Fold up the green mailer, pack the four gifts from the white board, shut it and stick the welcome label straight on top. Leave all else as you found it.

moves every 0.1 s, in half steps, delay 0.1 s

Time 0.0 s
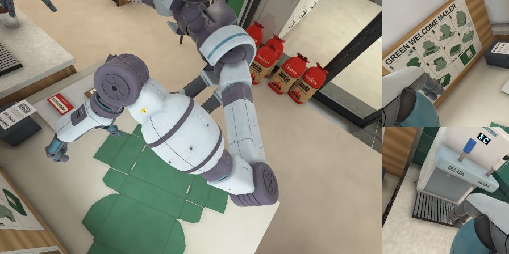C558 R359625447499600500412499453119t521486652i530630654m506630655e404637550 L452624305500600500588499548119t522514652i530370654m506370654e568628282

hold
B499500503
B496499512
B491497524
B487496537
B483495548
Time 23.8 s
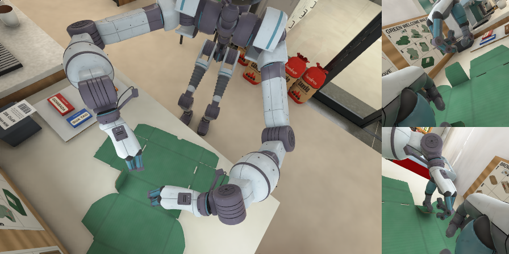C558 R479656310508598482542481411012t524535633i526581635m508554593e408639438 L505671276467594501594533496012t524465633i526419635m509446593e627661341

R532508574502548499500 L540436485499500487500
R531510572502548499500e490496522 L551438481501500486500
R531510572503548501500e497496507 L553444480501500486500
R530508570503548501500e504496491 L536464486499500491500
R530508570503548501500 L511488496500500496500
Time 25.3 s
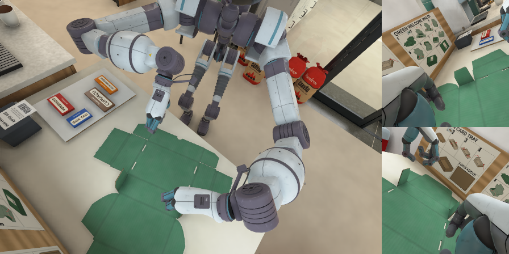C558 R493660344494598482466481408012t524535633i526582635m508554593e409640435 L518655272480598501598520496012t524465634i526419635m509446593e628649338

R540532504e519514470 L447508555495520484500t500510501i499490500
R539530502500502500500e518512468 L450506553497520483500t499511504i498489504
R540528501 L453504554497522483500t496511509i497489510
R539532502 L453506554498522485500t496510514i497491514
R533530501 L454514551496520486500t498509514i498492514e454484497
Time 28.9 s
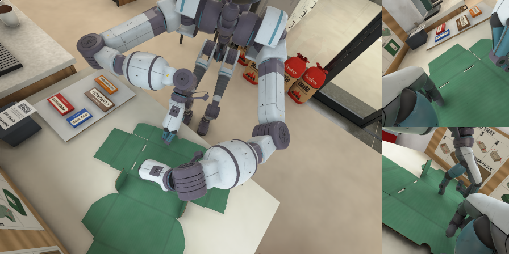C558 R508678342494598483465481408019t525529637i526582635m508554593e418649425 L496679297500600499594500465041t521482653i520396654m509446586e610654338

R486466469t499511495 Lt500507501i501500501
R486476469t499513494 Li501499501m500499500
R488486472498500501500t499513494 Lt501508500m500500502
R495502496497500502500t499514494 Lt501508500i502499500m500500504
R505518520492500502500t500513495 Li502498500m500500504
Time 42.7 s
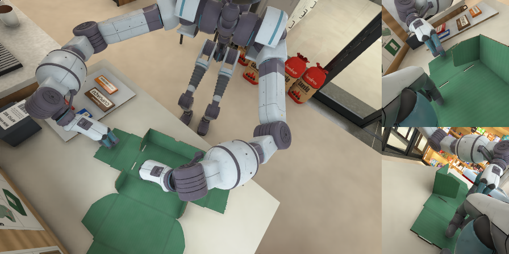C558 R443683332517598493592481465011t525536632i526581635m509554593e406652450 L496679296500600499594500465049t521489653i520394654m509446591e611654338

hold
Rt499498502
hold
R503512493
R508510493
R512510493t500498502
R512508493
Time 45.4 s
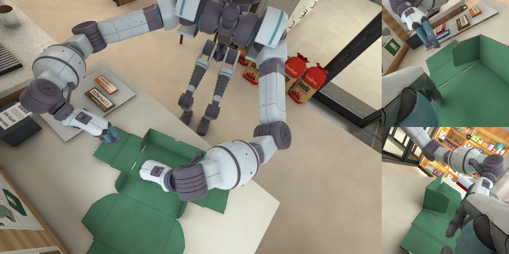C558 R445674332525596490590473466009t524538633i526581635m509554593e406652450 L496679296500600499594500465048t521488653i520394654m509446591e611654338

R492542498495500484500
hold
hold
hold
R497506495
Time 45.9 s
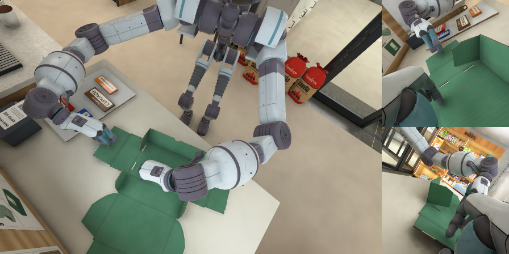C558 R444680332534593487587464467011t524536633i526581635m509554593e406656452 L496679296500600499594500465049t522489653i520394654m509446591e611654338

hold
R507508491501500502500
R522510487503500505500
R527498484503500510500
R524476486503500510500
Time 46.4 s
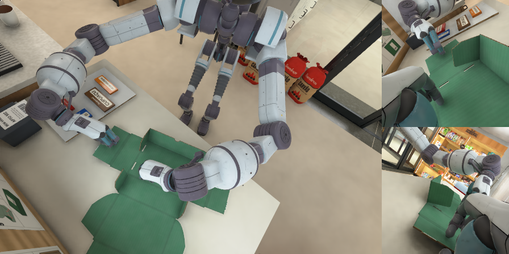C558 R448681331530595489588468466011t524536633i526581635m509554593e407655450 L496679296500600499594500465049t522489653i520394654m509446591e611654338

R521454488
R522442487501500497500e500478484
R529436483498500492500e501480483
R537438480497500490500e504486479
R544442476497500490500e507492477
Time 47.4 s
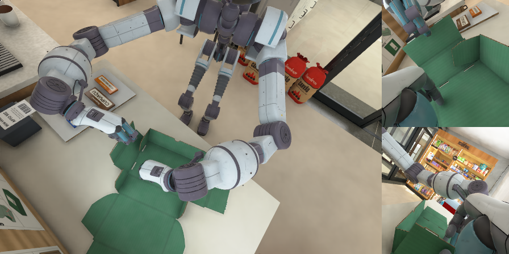C558 R472652322542589484583455468013t524534634i526581635m509554593e410651438 L496679296500600499594500465049t522489653i520394654m509446591e611654338

R561494470495500487500e518520475
R554502473497500488500e518520480
R520504486 L501516497
R467502508500500500500 L501476497
R427502525502500508500 L500434500t500501500i501501500m500500502
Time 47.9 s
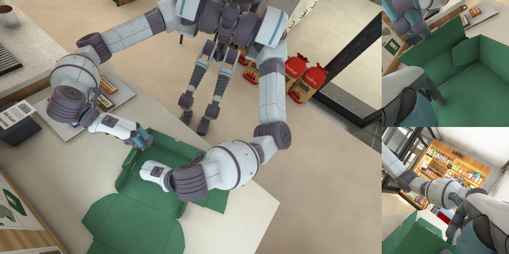C558 R480650318548586482580449470012t524535633i526581635m509554593e413654435 L497678296502600500594498465052t521491653i521392655m509446591e611653338

R414508535505500513500t501501500e475474536 L502396503498498497500t500502500i500499500
R424502533506500518500 L519396505499490498500i500499500
R435490525507500519500 L545410501500478500500
R465472512509500523500 L568432497501466502500e581478496
R498460501513500530500 L585456498502458503500
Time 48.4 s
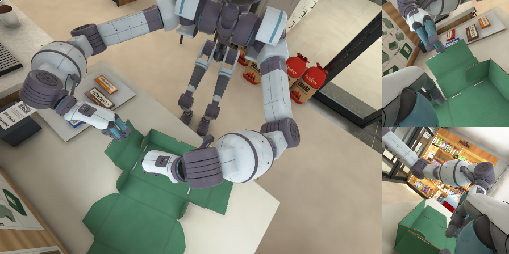C558 R461649325535593487587463467011t524536633i526581635m509554593e408646441 L504654296503600499598497479053t521492653i521392655m509446593e618643336

R522450494514500536500t500499500 L593470500502454503500
R530448492515500537500 L593476500500452504500
R522460494511500531500 L573482501500464504500
R510480497 L533492501501482502500
Re500486496 L504500500
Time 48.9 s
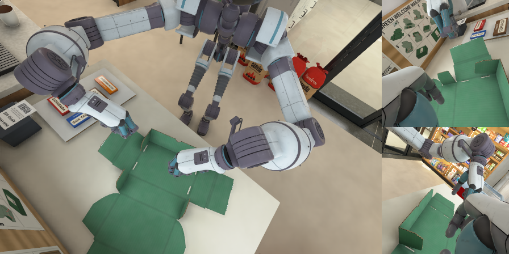C558 R465638324509599496593490464012t524535633i526581635m509554593e411632430 L524648296499600499599501513053t521493653i521392655m509446593e641644339

hold
hold
hold
hold
R501500502
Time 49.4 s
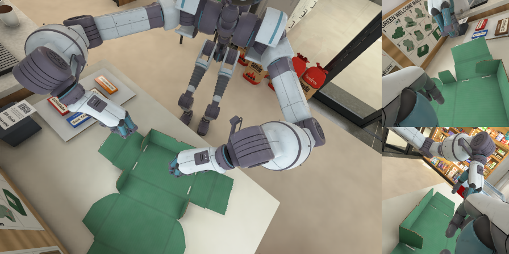C558 R465639324510599496593490464012t524535633i526581635m509554593e410632431 L524648296500600500599500513053t521493653i521392655m509446593e641644338

R502500503
R503498505 L500502500
hold
hold
hold
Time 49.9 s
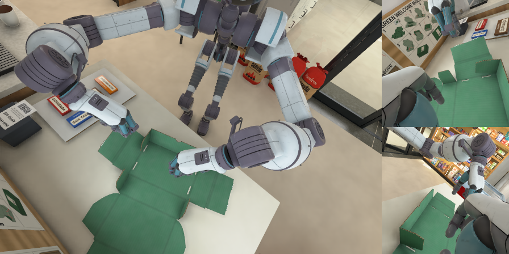C558 R465638325510599496593490464012t524535633i526581635m509554593e410632431 L523648296500600500599500513053t521493653i521392655m509446593e641644339

hold
Rt500499502i499502503
Rt500493509i497512512
Rt501476519i496529519
Rt500465518i497540514
Rt499464509i499533504
Rt498475501i500515499
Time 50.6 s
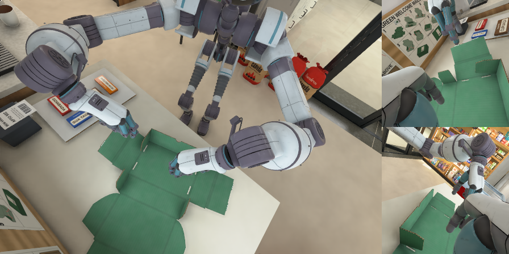C558 R465638325510599496593490464060t525506654i521619655m509554593e410632431 L523648296500600500599500513053t521493653i521392655m509446593e641644339

Rt497488498i500506498
Rt498494498
hold
hold
hold
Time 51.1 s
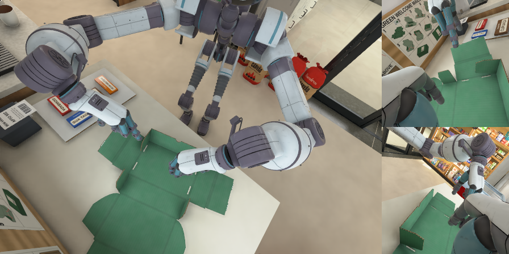C558 R465638325510599496593490464082t522487652i522624654m509554593e410632431 L523648296500600500599500513053t521493653i521392655m509446593e641644338

hold
R522512494502500503500t500506501i500499500 L518504515500490500500t500501500i500499500e530498508
R542526489503500505500t500510502i500495500 L536506530500478500500t500503500i500497500
R555532486502500508500t500512502i500493500 L547506535500474500500i500497500
R553530487501500506500t500512501i499494499 L544508534501474502500
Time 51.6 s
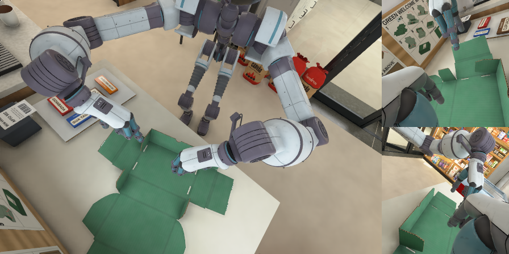C558 R471642323507600498593492464072t521493653i522617656m509554593e412632428 L528649300500600500597500523056t521494653i521390655m509446593e650644341

R549530485501500506500t500512500 L541506534501474502500
R547532486503500505500t500510500i500495499 L542508535500474500500
R550532486503500505500t500509499i500493499 L542506535500474500500
R550532486501500506500t500509500i500491500e517502474 L542506535502474499500
R548532487501502506500t500503500i500498500e514500477 L544506534502474499500
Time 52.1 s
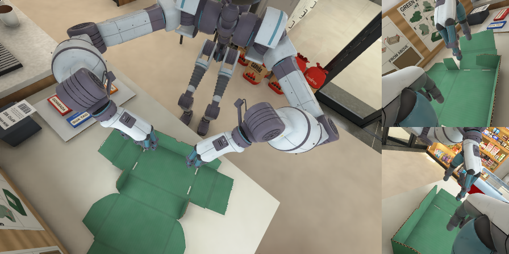C558 R484650320502600500593498464050t521510653i521607655m509554593e417635421 L539651310499600499589501545058t521495653i521389655m509446593e664645347

R542534489501502506500t500514500i501487500m500500497 L542508535502474499500
R536536490500500504500t500501500i500498500m500500501 L542508535500476500500
R530540491500500504500t500505500i500495500m500500501 L541506534500476500500e544490523
R522542494t500496500i500502500 L541506534502474499500
R515542498501500502500i500501500 L542506535502474499500
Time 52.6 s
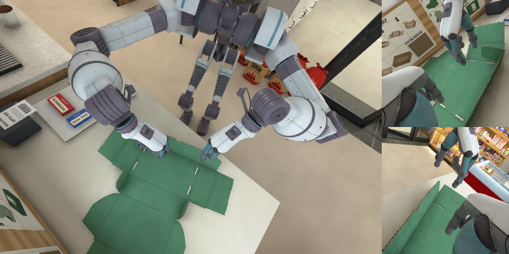C558 R493659317497600501593503463039t521518653i522600655m509554593e420636417 L549652318499600500578501563058t521495653i521389655m509446593e674645352

R506544499 L542510535502474499500
R502544499 L541508534499474498500
R500544500 L538512533499476498500
R498542501 L535518528502480499500
R500538500e497512507 L528526523502484499500
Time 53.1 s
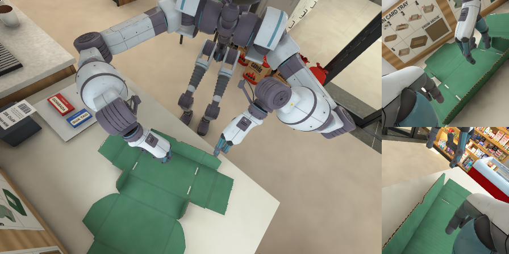C558 R495671317496600502593504463041t521516653i522600655m509554593e421643418 L561655328500600499559501581058t521495653i521389655m509446593e685644359

R500532500 L519532517502488499500
R500522500 L511536510500492500500e515504514
R500518500 L508536505
R500516500 L504536502
R500518500 L501536502
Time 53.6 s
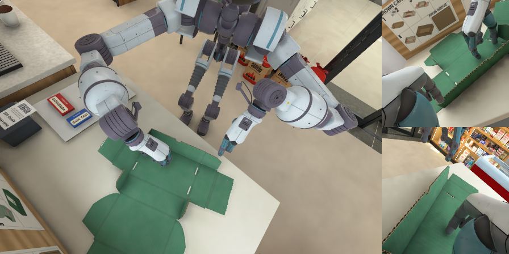C558 R495677317497600501593504464041t521516653i522600655m509554593e420645419 L565664331500600500552500585058t521495653i521389655m509446593e689646363

R500524500i500501500 L499536498
R499530498 L499536498
R497536499i500502500 L499538498
R497540499i500503500 L500536496
L500524496
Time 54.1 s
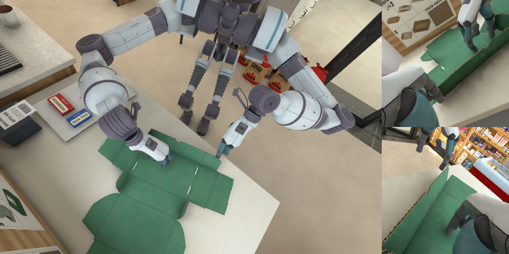C558 R495678317499600500593501463041t521516653i521599654m509554593e420646420 L565673332500600500552500585058t521495653i521389655m509446593e691649365

Ri500503501
Ri500504501
L497502495
hold
Ri501505502
Rt500499500 L499504494
L495506491
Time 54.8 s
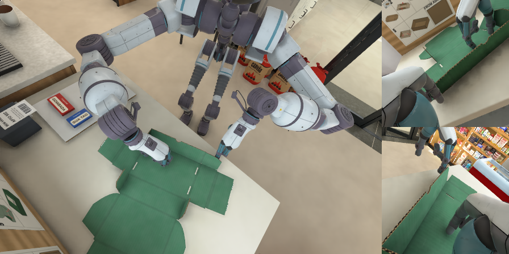C558 R495678317499600500593500463041t521515653i521599654m509554593e420647420 L565675332500600500552501585058t521495653i521389655m509446593e691650365

Ri500506501
hold
Ri500507501
hold
L498502492t500499500i500501500
Ri500508500 L493498481t500495500i500504500
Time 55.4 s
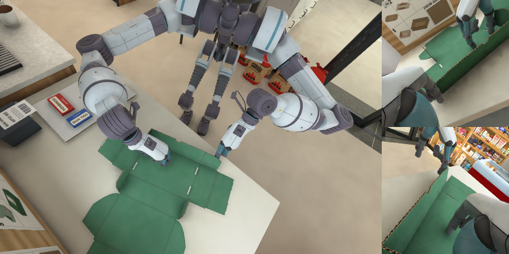C558 R495678317500600499593499463041t521515653i521599655m509554593e420647420 L565675331500600500552501585058t521495653i521389655m509446593e690650365

L485494467i500505500
L479490452t500495500i500505500
L475486443t500496499i500505498e466498474
Ri500509500 L468486442t500496497i500505494e461496470
L458488446t500495495i500504492e452500466
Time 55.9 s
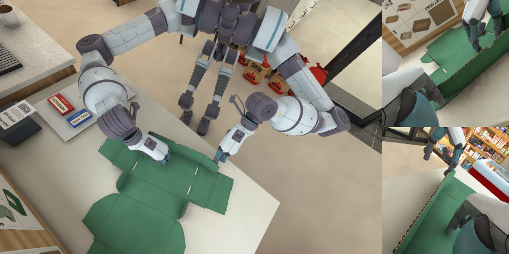C558 R495678317500600499593500463041t521516653i521599655m509554593e420647420 L560671322500600500552500585046t522488653i522398654m509446593e683650359

L449496454t501495493i501502492e445506466
L443502459i501502492
L439508471t500498495i501503492
Ri500509500 L436512482t501496491i502503492
Rt500498499 L440514496t501495491i501504494
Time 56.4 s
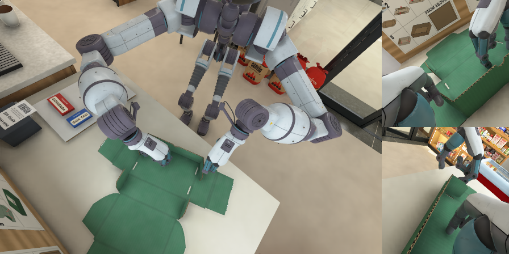C558 R495678317500600500593500463041t521516653i521600654m509554593e420647420 L547670313500600500552500585036t522482644i524406640m509446593e667653350

Ri501510500 L447514508t501496492i501504497
Rt500498500 L460512519t501496495i501504499
L473508525t501496497i501505500
R502538499i500509501 L487508524i501505500
Ri500509501 L492508519t500497499i500501500e496498498
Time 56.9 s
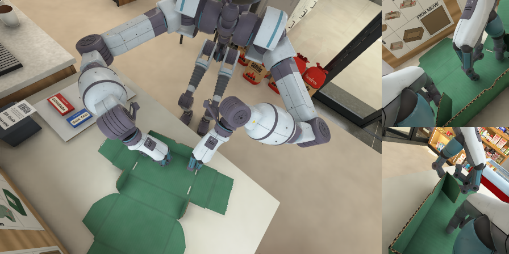C558 R495678317500600500593500463042t522515653i522601654m509554593e420647420 L536672317500600499552501585025t524475634i525413635m509446593e659656348

L494508513502500499500i500499500
L495506508t500495500
Rt500499500i500510501 L496506505
Lt500496500
Rt501499500 L496504498t500497500
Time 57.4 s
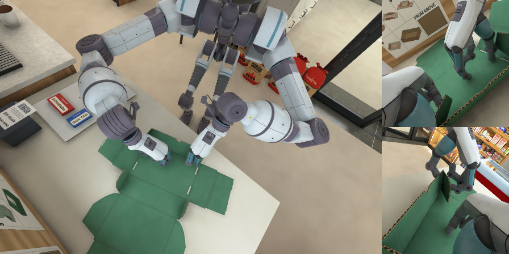C558 R495678317500600499593500463042t521515653i522600654m509554593e420647420 L535673321500600500552500585020t524470633i525412635m509446593e658655347

L496504498t500497500
Rt502499501 L495504496t500498499i500505499m500500499
L496504493t500494498i501509497m500501496
Rt503499501 L495504491i502509497
Rt503499500i499510500 L494504490t501493498i501507498m500500496
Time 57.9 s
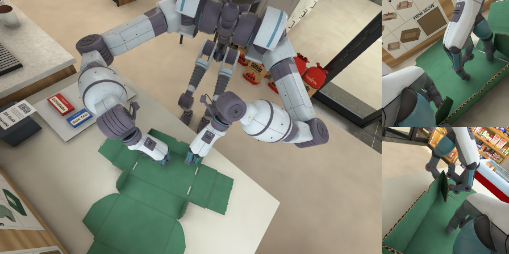C558 R495678317500600499593500463042t522515653i522600655m509554593e420647420 L534673321500600500552500585013t524466632i526418634m509446590e657656347

L494504490t501493498i500505499m500500496
Lt501493498i500504499m500500496
Rt502500500 L497504490t501494498i501505499m500500496
L497504490t501495499i501505500m500500496
Ri500511500 Lm500500496
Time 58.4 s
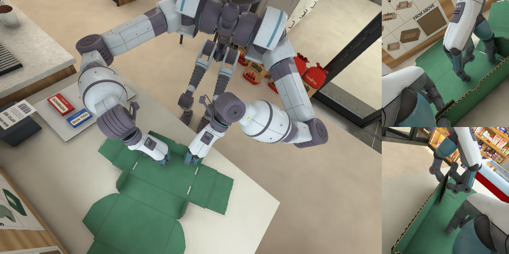C558 R495678317500600499593500464043t523514653i521600655m509554593e420647420 L533673320500600500552500585002t525458630i527425632m509446584e656656346

Lt500495499i500504500m500500496
Rt502501500 L499504494t500494499i500504499m500499497
Li500504499
Lt501494499i501505499m500498499
Lt501493498i501506498
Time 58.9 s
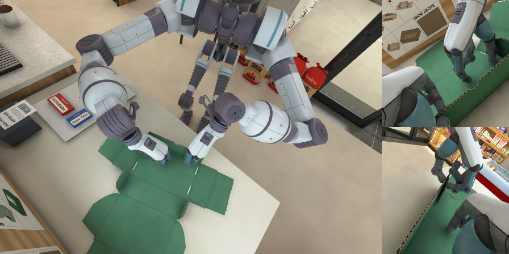C558 R494678317500600499593500464042t523515653i521601655m509554593e420647420 L533673320500600500552500585000t525455631i527427634m509445579e656656346

L500508496t501491497i501508497
Lt502490495i502511495
Lt502488494i502512494
Lt502487493i503514493
Lt502485492i503515492
Lt502485493
L501510495t501491496i501509496
L501508490t500499499i500502499
Ri500510501 L502508487t500501500i500499500
L502506485
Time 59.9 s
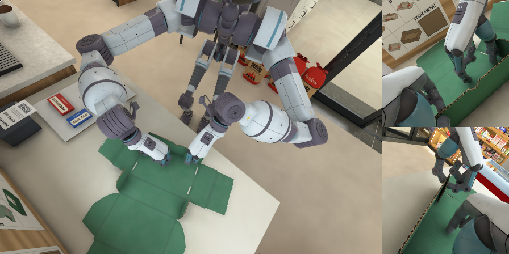C558 R494678317500600499593500464042t523515653i521601655m509554593e420647420 L533673319500600499552501586000t525455631i527427634m509444579e656656346

L502504485t500501500i500498500
Rt499500500i500510500 L501502486t500501500
Rt498500500 L502492487t500504500i500496500
Rt497500500 L503468486t499509501i499493500m500501506
Rt496500500 L506444487500502500500t499509502i499492501m500502509
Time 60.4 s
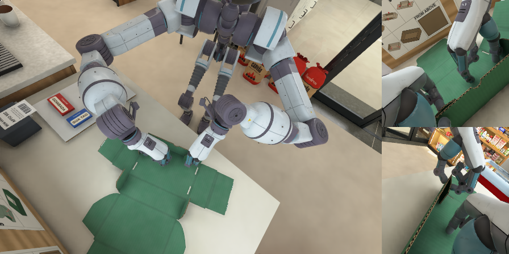C558 R494678317500600499593499463042t524515653i521600655m509554593e420647420 L534671317500600500552500585005t525459632i527423634m509444579e657654346

L510436485500506500500t499507501i499494501m500502509e504462491
Rt497501500 L516446476501516502500t499503500i500499500m500500507
Rt497500500 L528470465500532504500t499499499i500502500m500500505
Rt497500500 L537494457500544507500t500498500
L541506452498550508500t500498500m500500502
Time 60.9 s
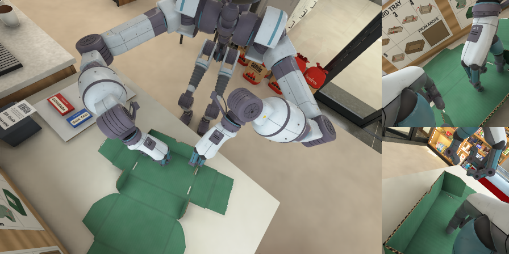C558 R494678317500600499593500463042t522515653i521601655m509554593e420647420 L538657312498600499566502576014t524467633i526418635m509446591e664648347

L540512453498550508500
Ri500510500 L538514454498550508500
L538514454500550507500
L540512453500550507500
L538512454500550507500e511504507
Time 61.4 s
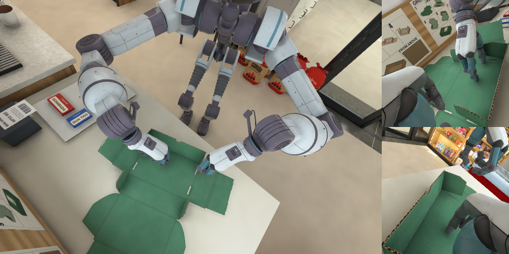C558 R494678317500600499593500463042t521515653i521601655m509554593e420647420 L548658303492600499590508543012t524465633i526419635m509446593e673650353

L538512454500550507500
L538512454500550507500
Ri500510499 L538516454500548507500
L537522452500548507500
L540530453499550505500
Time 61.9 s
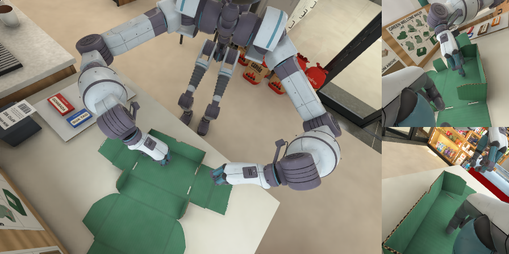C558 R494678317500600500593500463042t521515653i521601654m509554593e420647420 L559660291484599502599516495012t524465633i526419635m509446593e670653352

Rt499500500 L535544458499546503500
Rt500501500 L528560465500534500500
Ri500509501 L518576475500522500500
Rt501500500 L512582486e497522507
L507576491e505518509
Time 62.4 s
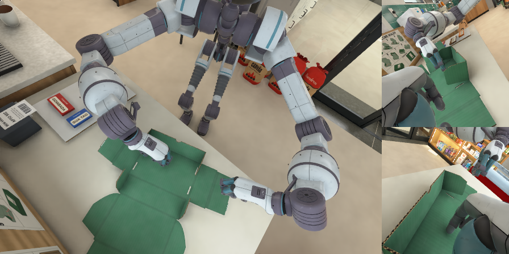C558 R495678317499600500593501463042t521515653i521601654m509554593e420647420 L567674284481598506591520464012t524465633i526419635m509446593e664658350

Rt502500500 L503556493
Ri500509502 L500542496
L497532495
Rt503500500 L498526497
Rt499500500 L500518496502500499500
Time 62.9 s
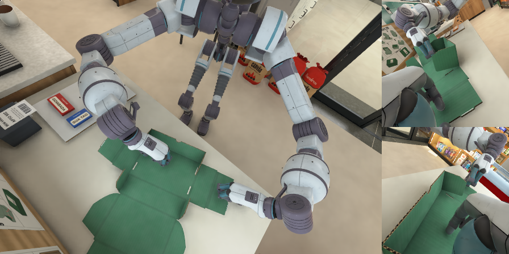C558 R495678317500600499593500463042t523515653i521600655m509554593e420647420 L567684283482598506591519464012t524465633i526419635m509446593e664661352

Ri500510500 Lt500500501
hold
Rt498500500
L496516498
Ri500510499 L491514501t501502502
Rt498501500 L489512504
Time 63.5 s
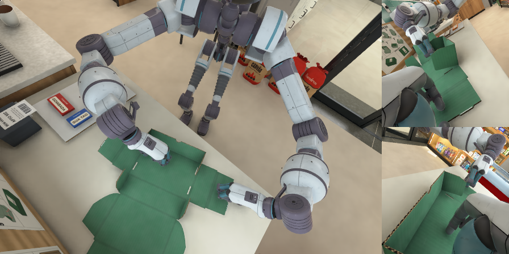C558 R495678317500600499593499463042t522515653i521600655m509554593e420647420 L568684283483598506592518464011t524464632i526419635m509446593e664661352

L486510504t501502502
L487508501t501501502
L488500500t501501502
Ri501510500 L488492500t501499501
L490486499
